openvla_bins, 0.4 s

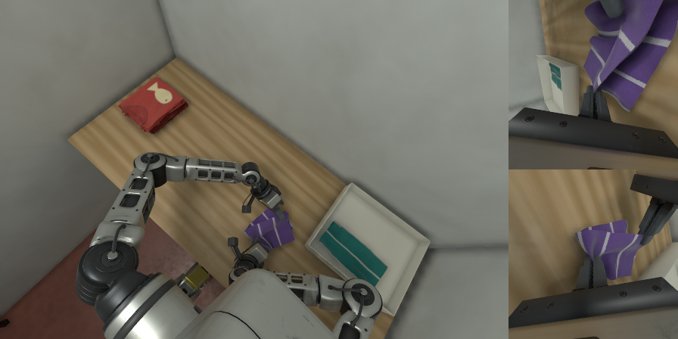R 7 253 796, 20 -21 96, 70 -65 -29, 4. L 94 164 817, 51 72 47, -44 -25 86, 3. Base. Camera 1653, 8 -34 -94

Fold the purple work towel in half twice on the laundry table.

126 128 131 124 130 129 0 117 121 140 130 121 105 11 128 128 128
